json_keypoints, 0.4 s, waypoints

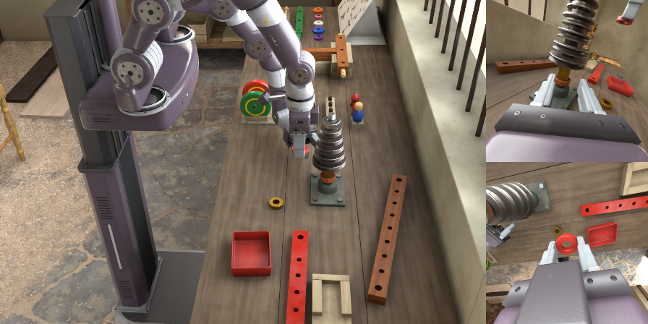R 446 -199 1055, 0 1 -100, 1 -100 -1, 40. L 491 2 892, 44 -90 0, -89 -44 8, 45. Base. Camera 447 -1319 1869, -10 79 -61, 99 9 -5
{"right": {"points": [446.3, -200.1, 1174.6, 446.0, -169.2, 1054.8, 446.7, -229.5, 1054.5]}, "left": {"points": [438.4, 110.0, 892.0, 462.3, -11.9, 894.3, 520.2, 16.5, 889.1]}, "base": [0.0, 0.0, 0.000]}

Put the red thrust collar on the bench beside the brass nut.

{"right": {"points": [440.6, -206.7, 1025.7, 442.2, -181.6, 905.7, 440.4, -231.9, 905.8]}, "left": {"points": [438.7, 109.9, 891.7, 462.6, -12.0, 894.1, 520.4, 16.4, 888.9]}, "base": [0.0, -0.1, 0.000]}
